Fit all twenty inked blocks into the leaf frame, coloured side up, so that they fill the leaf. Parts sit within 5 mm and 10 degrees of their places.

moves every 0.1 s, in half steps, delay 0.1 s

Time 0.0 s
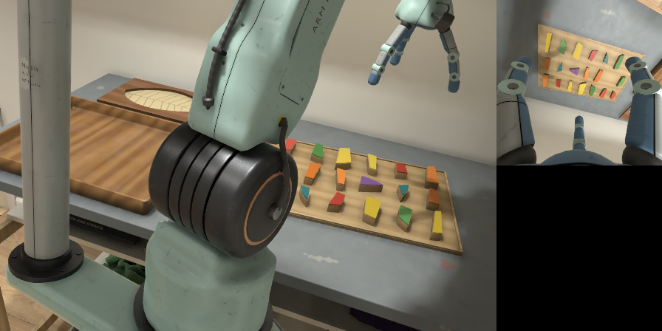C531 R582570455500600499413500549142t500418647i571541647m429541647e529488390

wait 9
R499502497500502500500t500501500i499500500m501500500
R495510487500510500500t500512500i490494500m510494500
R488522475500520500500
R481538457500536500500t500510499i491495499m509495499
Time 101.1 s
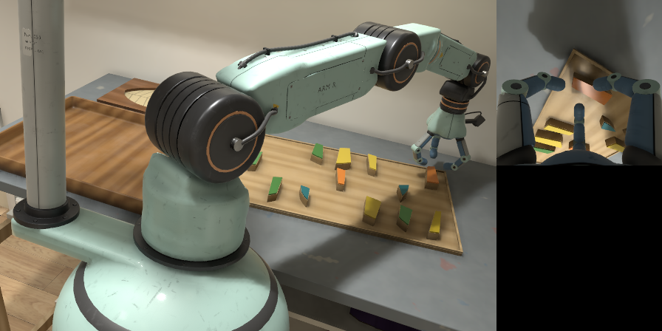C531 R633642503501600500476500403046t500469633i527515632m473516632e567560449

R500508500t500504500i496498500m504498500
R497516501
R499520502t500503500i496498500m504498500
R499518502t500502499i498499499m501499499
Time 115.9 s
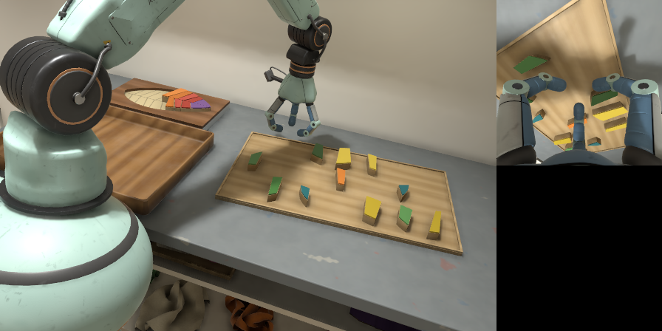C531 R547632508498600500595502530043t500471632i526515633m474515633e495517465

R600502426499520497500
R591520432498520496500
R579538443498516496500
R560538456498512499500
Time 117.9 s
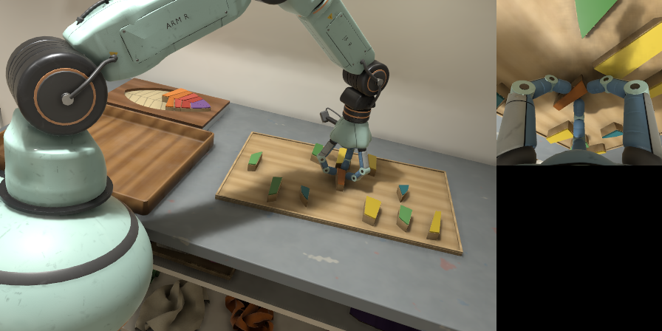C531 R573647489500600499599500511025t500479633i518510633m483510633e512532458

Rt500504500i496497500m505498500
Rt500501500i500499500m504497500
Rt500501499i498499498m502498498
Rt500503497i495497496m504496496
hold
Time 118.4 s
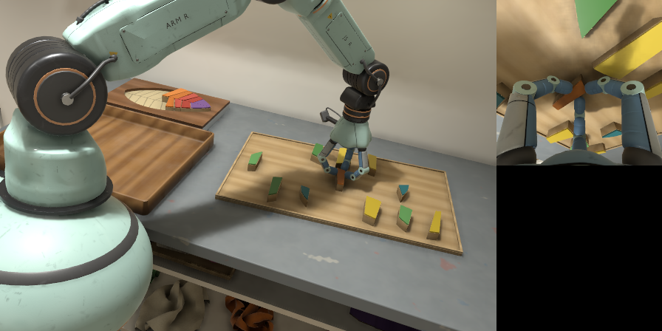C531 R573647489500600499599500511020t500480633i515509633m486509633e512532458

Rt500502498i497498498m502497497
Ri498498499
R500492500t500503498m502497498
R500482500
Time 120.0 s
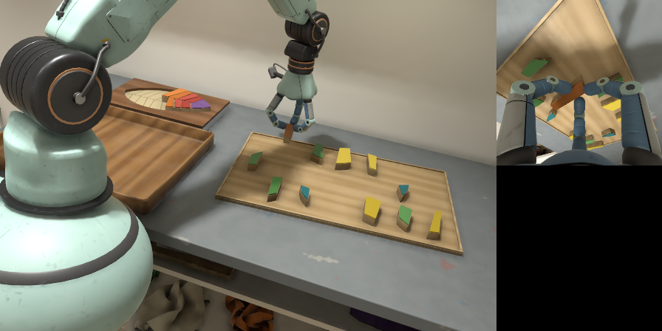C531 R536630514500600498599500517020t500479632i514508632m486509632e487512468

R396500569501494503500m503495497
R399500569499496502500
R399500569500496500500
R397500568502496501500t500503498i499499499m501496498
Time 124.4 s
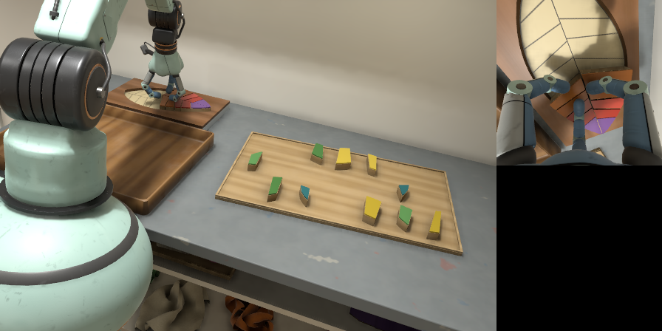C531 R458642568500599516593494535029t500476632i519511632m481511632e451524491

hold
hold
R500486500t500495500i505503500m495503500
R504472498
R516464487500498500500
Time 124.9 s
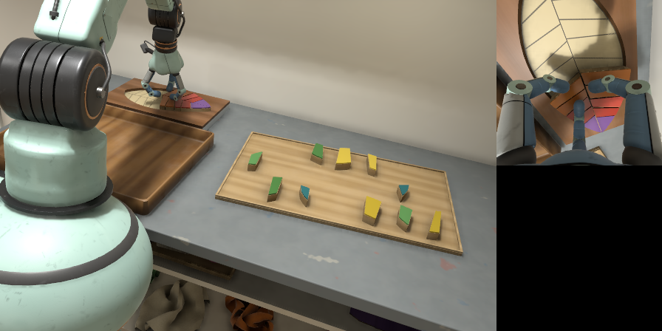C531 R458639568500599516593494535037t500473632i523513633m477513632e451522490

R535464471497496501500
R559470453498492499500
R578480437498488499500
R590490426497488498500
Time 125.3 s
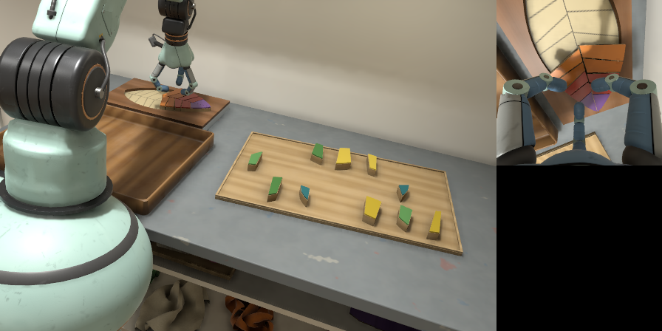C531 R469632558500599516591494541041t500471632i525514633m476514633e457514484

R598498422497486498500
R600500419494486498500
R603500418494486498500
R600500419497486498500
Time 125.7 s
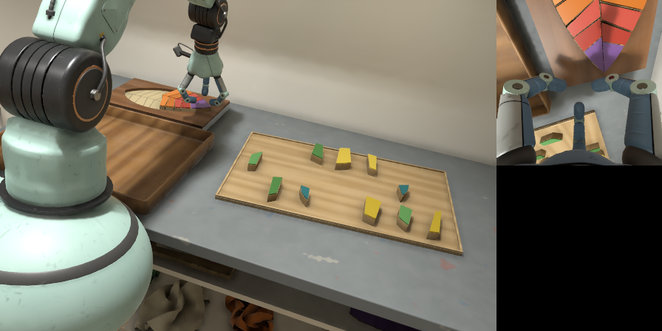C531 R491632541499599513586494550041t500471632i525514633m475514633e467509476

R600502419497486498500
R599500420495486497500
R600500419495486497500
R600500419495486497500
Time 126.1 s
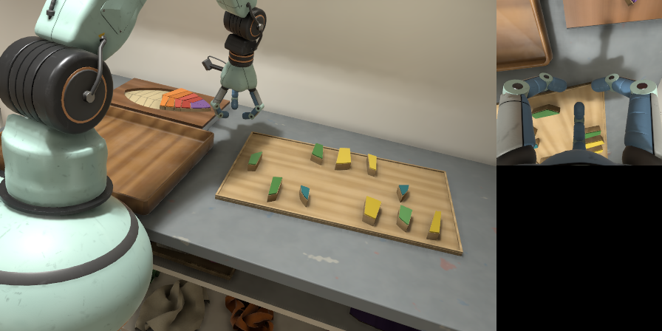C531 R512632523499599511580494559041t500471632i525514633m475514633e477507468

R601500417495486497500
R601500417497486498500
R600500419497486498500
R600500419495486497500
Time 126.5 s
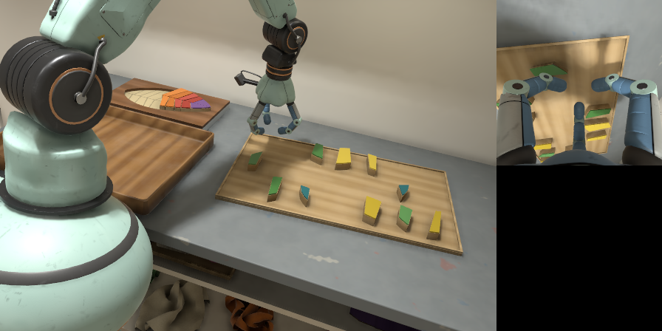C531 R534632505499600509573495568041t500471632i525514633m475514633e488507461

R601500417494486498500
R601502417496486499500
R599500420497486498500
R599500417495486497500
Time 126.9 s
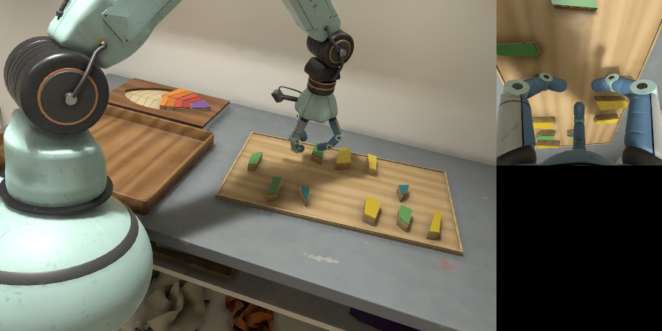C531 R556632488499600506566496575041t500471632i525514633m475514633e499511453

R599500417495486497500
R600500419497486498500
R600500419496486499500
R597500419496486499500
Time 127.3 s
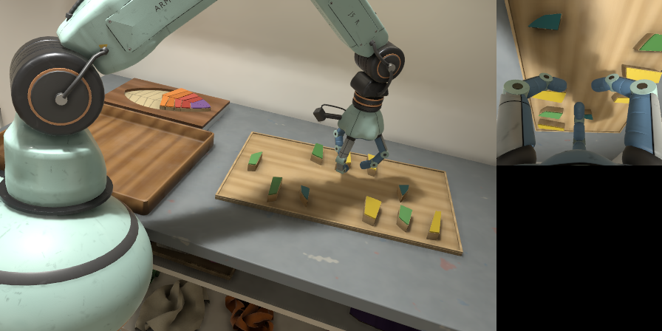C531 R577632470499600504557498582041t500471632i525514633m475514633e511519445

R599500417497486498500
R600500416497486498500
R597504419497486498500
R588524429497486498500
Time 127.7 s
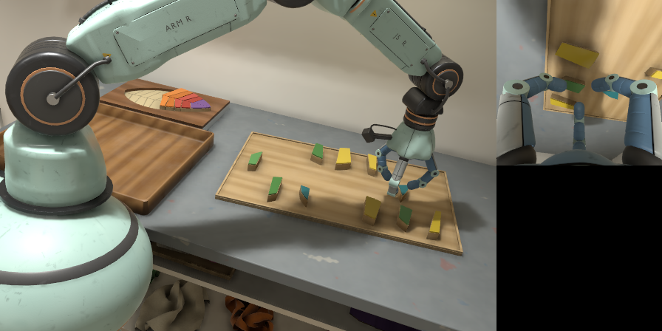C531 R599632452498600501548500588041t500471632i525514633m475514633e522532436

R574540439497488498500
R556540454497492498500
R540530467498494499500
R523522482
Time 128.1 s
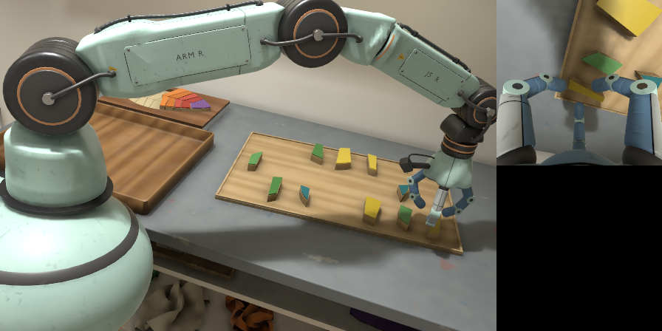C531 R611639441498600499541501591041t500471632i525514633m475514633e530551430

R510518492
R503514499
R502508501
R502504501
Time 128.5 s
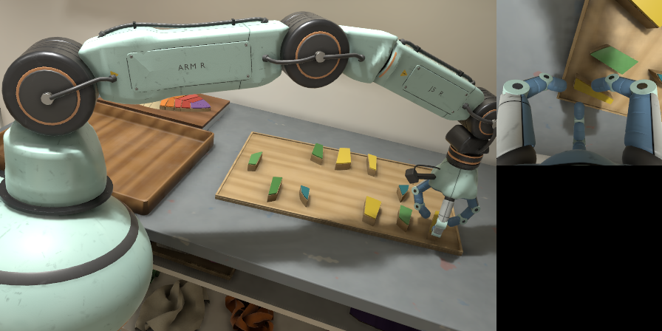C531 R613643440499600499541501591041t500471632i525514633m475514633e531555429

hold
hold
hold
R499510502t500506500i496498500m504498500
R501520503
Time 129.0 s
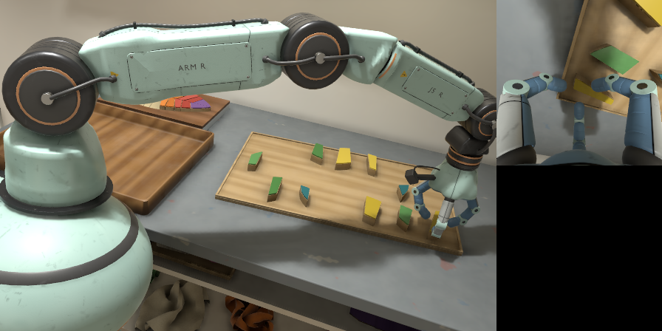C531 R613643440499600499541501591039t500473632i524514633m476514632e531555429

R502522501i496498500m504498500
R500514500t500503500i496497500m504497500
R500506500i496497500m504497500
Rt500502500i496498500m504497500
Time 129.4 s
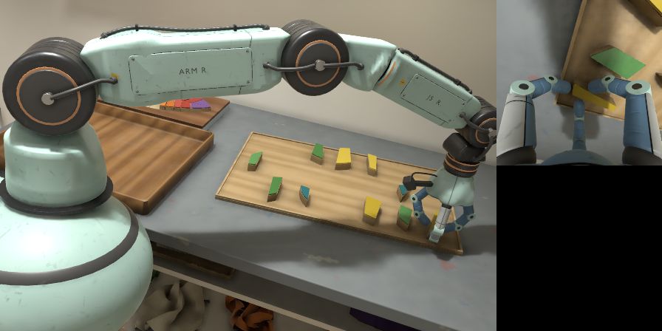C531 R613647440499600499541501591027t500478632i519511633m481511633e532558429

Rt500503500i496498500m504498500
Rt500503500i496498500m504498500
Rt500504500i496498500m504498500
Rt500504500i500500499m500501500
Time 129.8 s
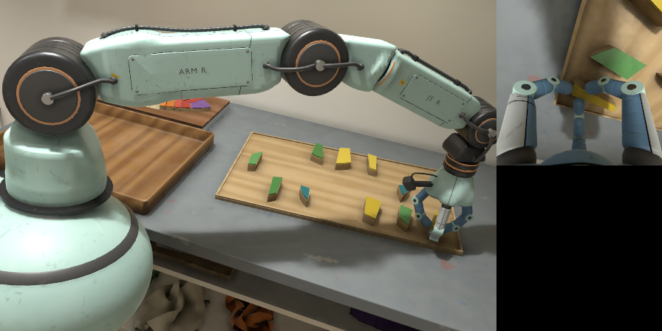C531 R613647440499600499541501591020t500481632i516509633m484509633e532558429

Rt500499500i498499499m502500499
Rt500501499i495498497m505498497
Rt500502498i493496496m507496496
hold
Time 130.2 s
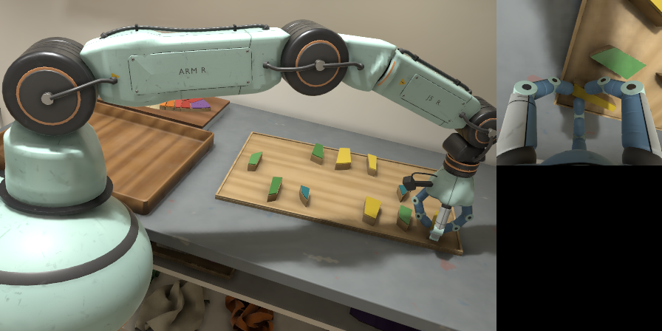C531 R613647440499600499541501591020t500482632i516508633m484508633e532558429

hold
R500492500
R500482500
R500470500
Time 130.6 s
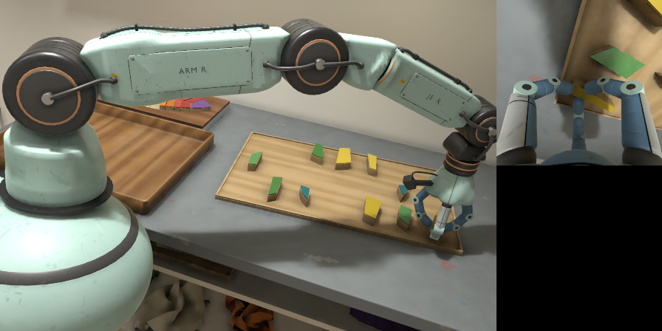C531 R613645440499600499541501591019t500482632i516508633m484508633e532556429

R496464502
R484464513
R468464529500502500500
R445450547
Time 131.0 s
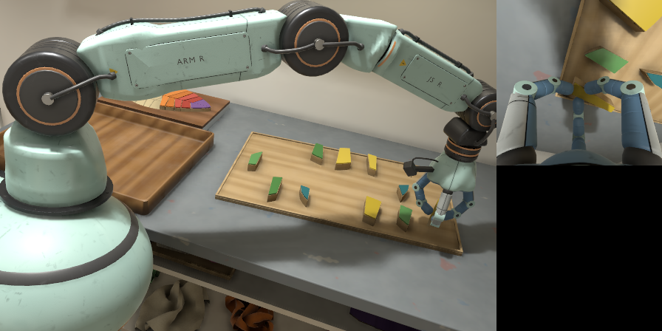C531 R609637443499600500542501591019t500482632i516508633m484508633e529546431

R427440564500504500500
R412458575499504502500m507499496
R405486580499504502500
R404500582499504502500
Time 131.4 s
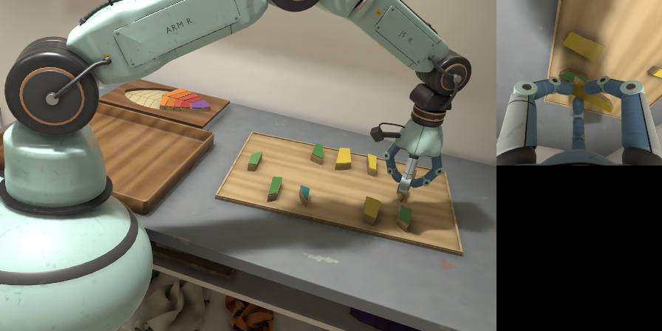C531 R591629459500600499544501590019t500482632i516508633m484507633e517526440

R405500580499504502500
R405498580
R403498581501504503500m507499496
R401500583501504503500
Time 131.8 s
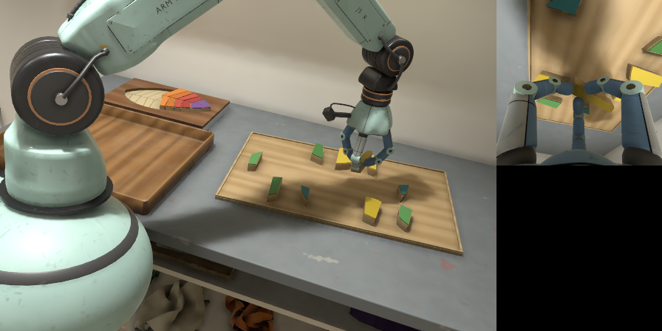C531 R570629476499600498547502588019t500482632i516508633m485508633e506516449

R404500582499504502500
R405500580499504502500
R403500584501504503500
R404500582502504501500i493498496
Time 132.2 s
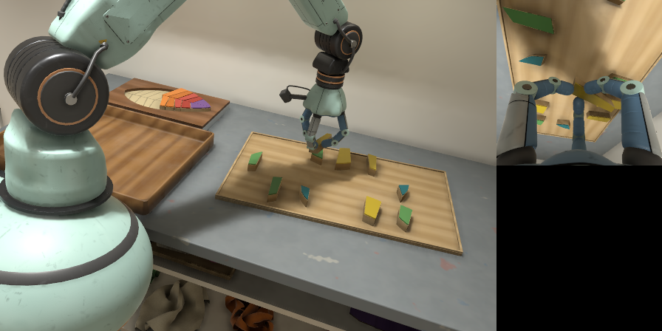C531 R549629494499600498549503587019t500482632i516508633m485508633e495511458

R405500580502504501500
R404500579
R403500581499504502500
R401500583
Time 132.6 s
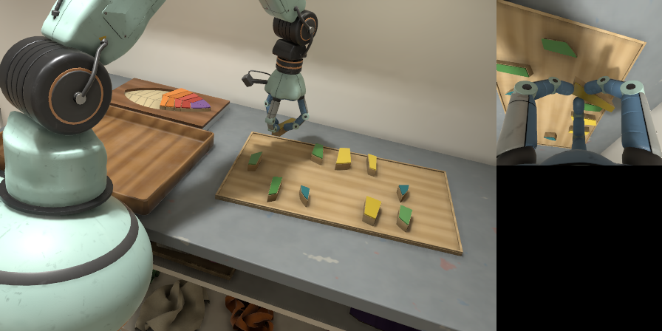C531 R528629511499600497552503585019t500482632i516508633m485508633e484509466

R403500581501504503500
R404500579501504503500
R403500581502504501500
R403498581502504501500m508499496
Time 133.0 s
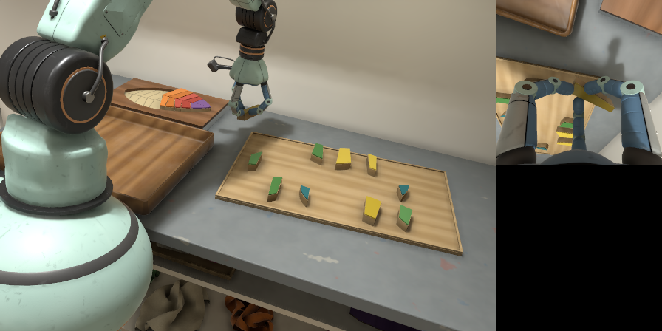C531 R507629529499600497554503584019t500482632i516508633m485508633e475510474

R404500579
R403500581499504502500
R401500583
R403500581502504501500
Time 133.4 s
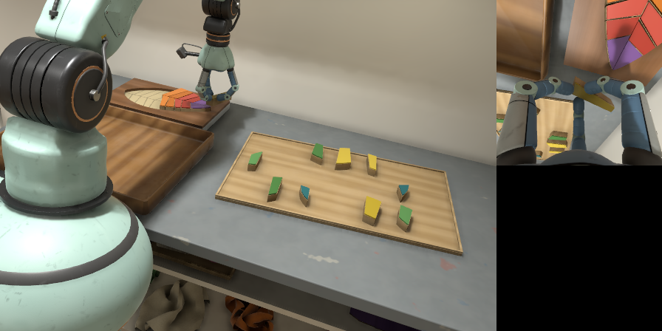C531 R486629547498600496557504582019t500482632i516508633m485508633e465515482

R404500579502504501500
R403500581501504503500t500501499
R405502580i492498496
R413506573502504501500
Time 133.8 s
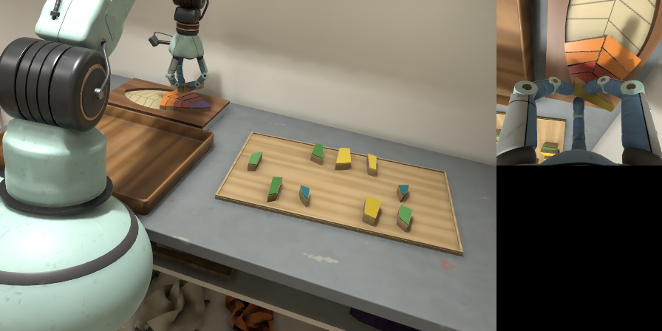C531 R466629564498600496559505581019t500482631i516508633m485508633e455525491

R423510561t500501500
R444516546500502500500
R461520531
R477522518
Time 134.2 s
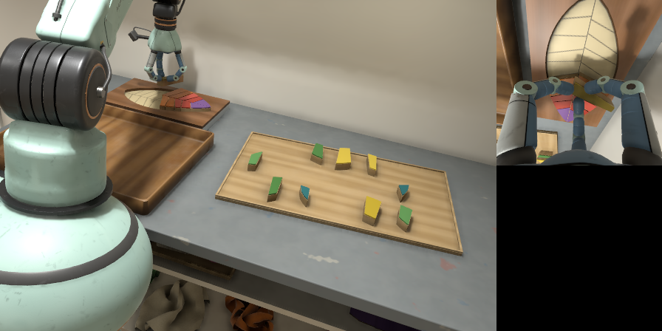C531 R453632575498600496560505580019t500482632i516508633m485508633e449536497

R489518509
R498512503
R502510501502500501500m508500496
hold
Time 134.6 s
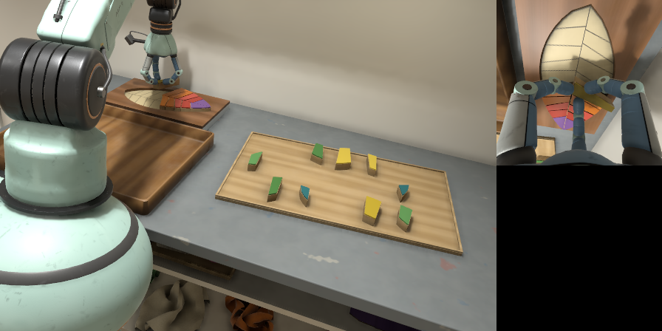C531 R451635576498600496560504580019t500482632i516508633m485508633e448539498

hold
hold
R503504499503492502500
R506510502505486503500
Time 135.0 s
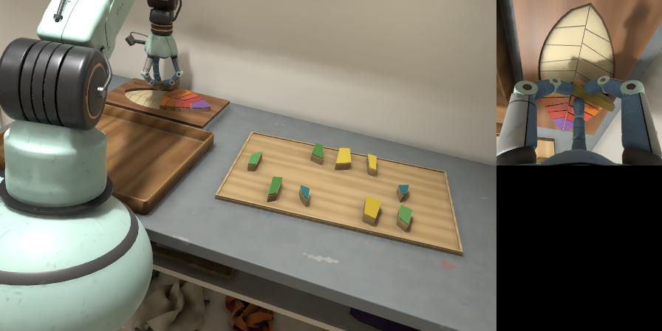C531 R452636576497600497558504581019t500483632i516508633m485508633e449538498

R506516502503490502500
R501522498i491498495
R502516497
R505508493
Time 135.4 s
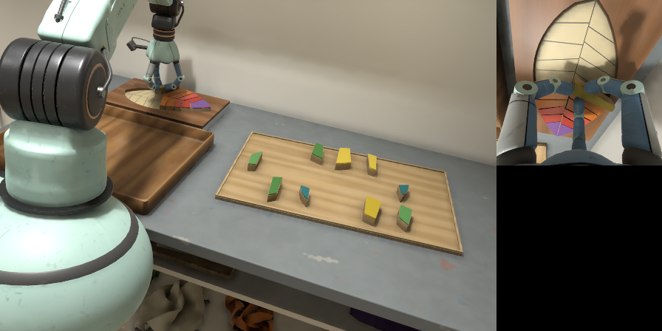C531 R453640576496600498555504584019t500483632i516508633m485508633e449540499

R505504496
R501508498
R500510500
R500508500
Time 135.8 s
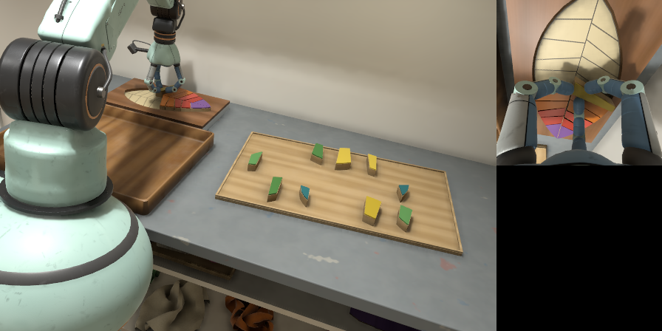C531 R453641575496600498555504584019t500483632i516508633m485508633e450540499

R502504501496500502500
R503502502494500505500
hold
R500500500
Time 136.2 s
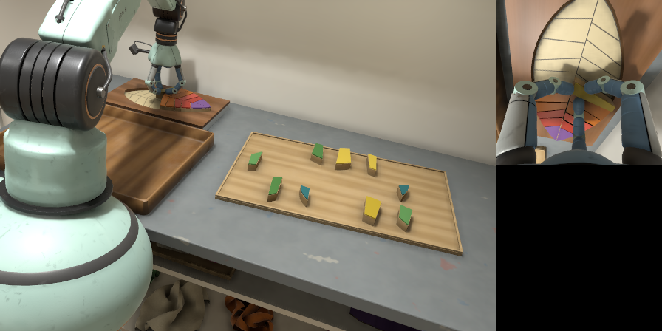C531 R454642575494600496555507583019t500483632i516508633m485508633e450543500

hold
hold
Rt501500500i493499496m506499497
Ri498500499m502500499
Rt500499500i501501500m499501500
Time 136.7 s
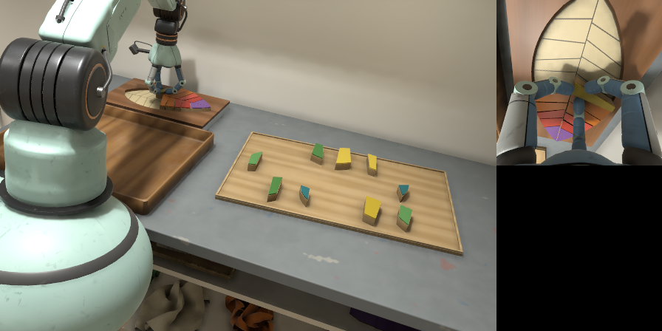C531 R453642575494600496555507583019t500482632i516508633m485508633e450543500

Rt500497500i503502500m497502500
Rt500496500i504502500m496502500
Ri503502500m496502500
Rm498501500
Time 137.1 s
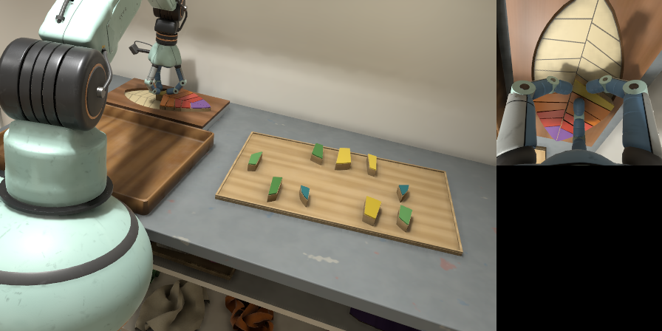C531 R453642575494600496555507583027t500479632i519510633m481510633e450543500

Ri500501500m499501500
Rt500499501
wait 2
R500486500t500490501i510506502m490506502
R503472499499498502500t500487504i512507504m488507504
R515462486500492500500i510506504m490506504
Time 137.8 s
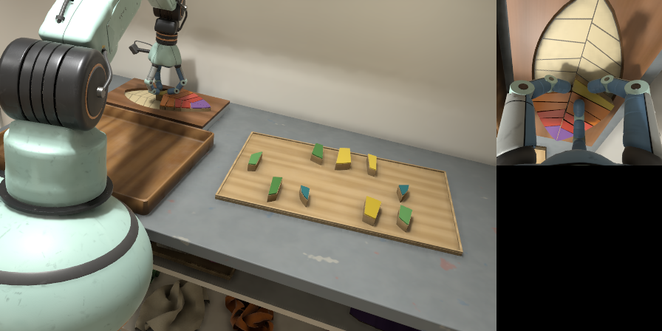C531 R453640575493600496555507584039t500473633i524513634m476513634e451541499

R530464470500486500500
R551468450502476501500
R569480436502468501500
R582490423503464499500
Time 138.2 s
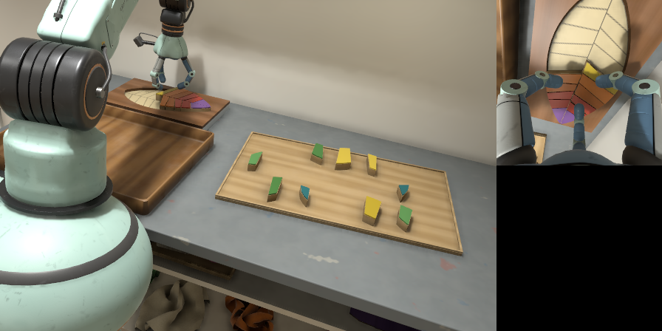C531 R462633567493600496542507590055t500465637i531518637m469518637e456528493

R586498418503460499500
R588500415503458499500
R589500413501458498500
R588500415501458498500
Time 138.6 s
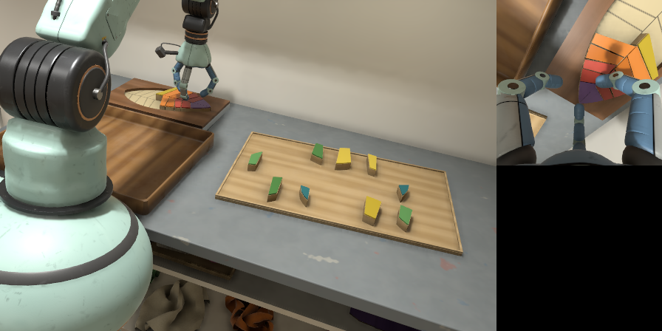C531 R480632549494600497513504599055t500465637i531518637m469518637e465517483

R589500418501458498500
R589500418501458498500
R587500417501458498500
R588500415501458498500
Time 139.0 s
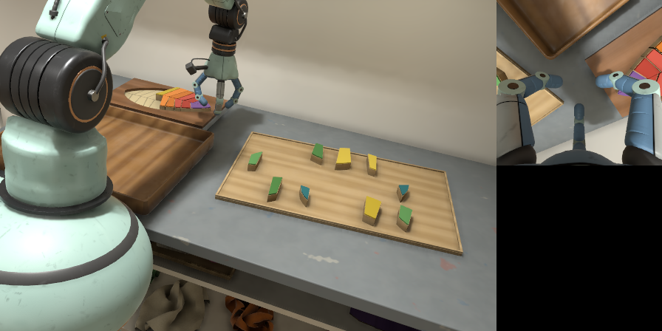C531 R499632531495600497482502598055t500465637i531518637m469518637e474511475

R587500417501460498500
R591500414501458498500
R588500415501458498500
R588500415500458500500
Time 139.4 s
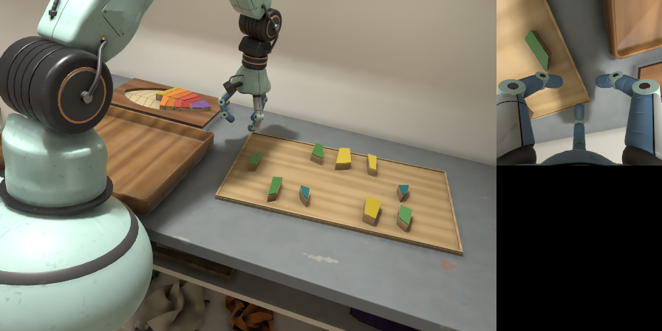C531 R519632513496600498452500588055t500465637i531518637m469518637e482508466

R587500417501458498500
R588500415501458498500
R588500415499458497500
R588500415499458497500
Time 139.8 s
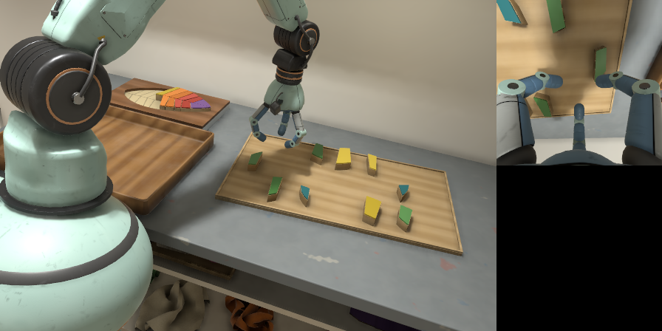C531 R538632494497600499427499569055t500465637i531518637m469518637e492508458

R587500417501458498500
R589500413501458498500
R589500413499458497500
R588500415499458497500
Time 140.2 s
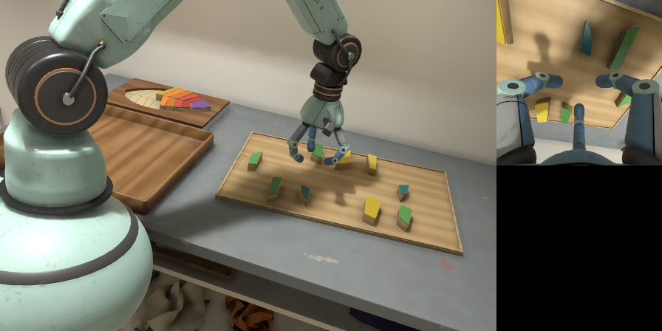C531 R556632476497600499410498543055t500465637i531518637m469518637e502511449

R587504417501458498500
R580520424501462498500
R568536433499466497500
R551538450499474497500
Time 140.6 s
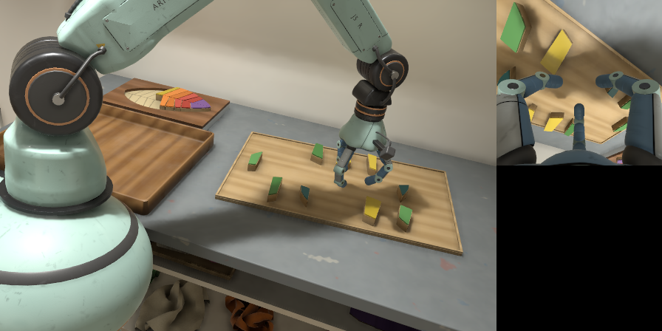C531 R574635459498600499401498515055t500465637i531518637m469518637e512518441

R534528468499484497500
R519522479499490497500
R508518491
R503514499
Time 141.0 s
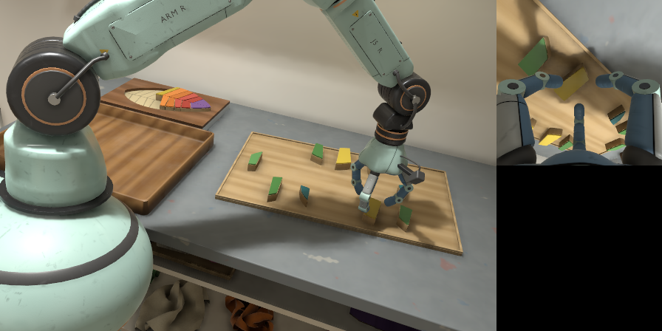C531 R581641452499600499400499503055t500465637i531518637m469518637e516523439

R500508500
R500504500
hold
hold
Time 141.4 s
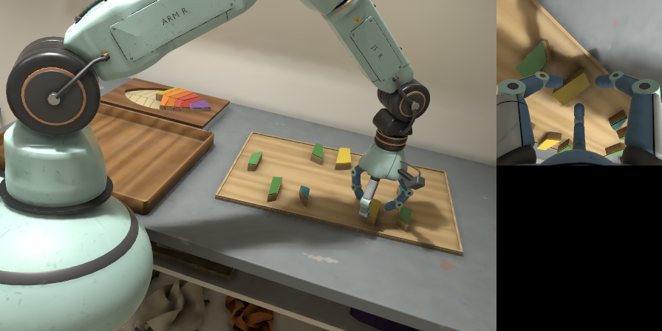C531 R581643452499600499400499503055t500465637i531518637m469518637e517524439

R499512502t500503498i496498495m504498495
R499522502t500506496
R500520500i496498496m504498496
R500512500t500502498i497498499m504498499
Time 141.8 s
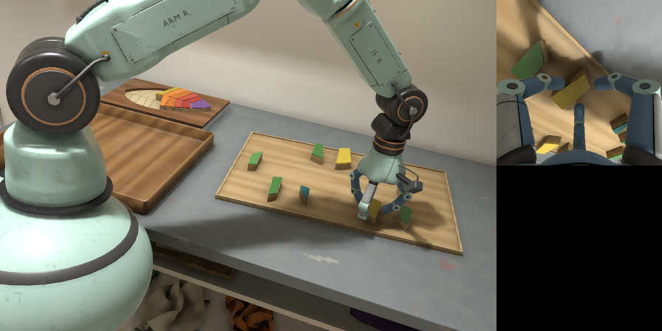C531 R581646452499600499400499503046t500470633i527516633m473516633e518526440

R500506500i496497500m504497500
Ri496498500m504497500
Ri496498500m504497500
Rt500497501i496498500m504498500
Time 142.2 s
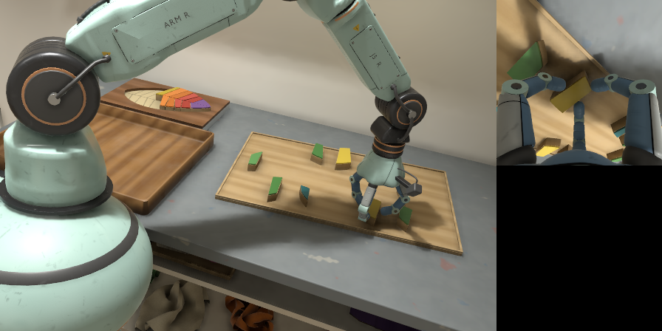C531 R581647452499600499400499503039t500470633i523513633m477513633e518526440

Ri496498500m504498500
Ri496498500m505498500
Ri496497500m504498500
Ri496497500m504497500
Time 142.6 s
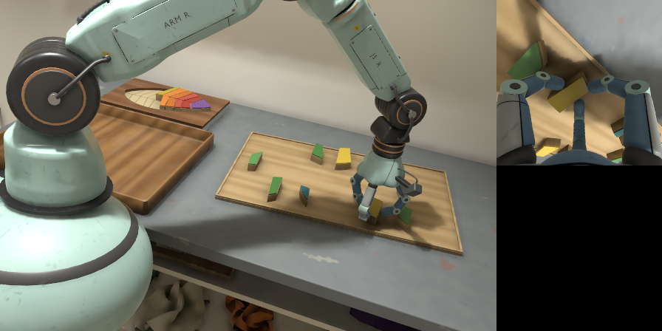C531 R581647452499600499400499503034t500467634i518511633m482510633e518526440

Ri496497500m504497500
Ri495498500m504497500
Ri495498500m505498500
Ri495498500m505498500
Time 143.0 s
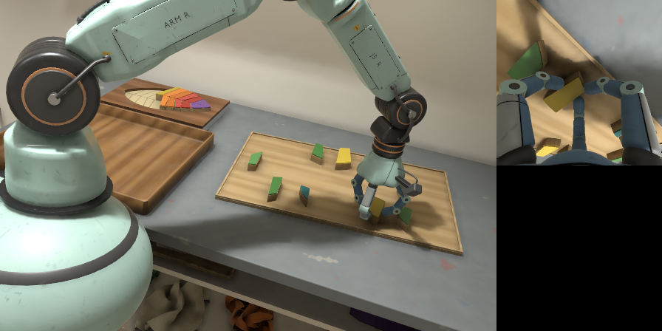C531 R581647452499600499400499503027t500467634i513508633m487507633e518526440

R500498500i495497500m505497500
R500490500t500502499i499499498m501499498
R500478500t500505498i497498497m503498497
R500466500
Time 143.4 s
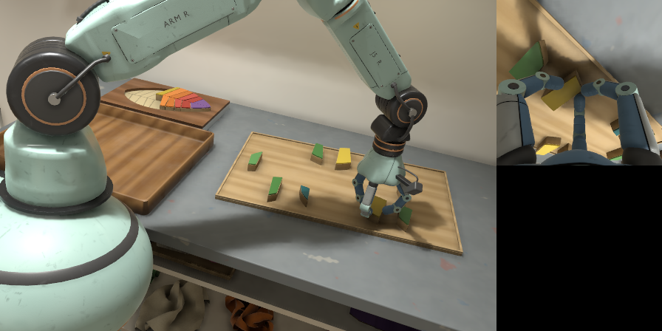C531 R581644452499600499400499503021t500467633i510506631m490507632e517525439

R494462505500504500500
R480466518500512500500m502497498
R462464534500522500500
R443452551502536501500
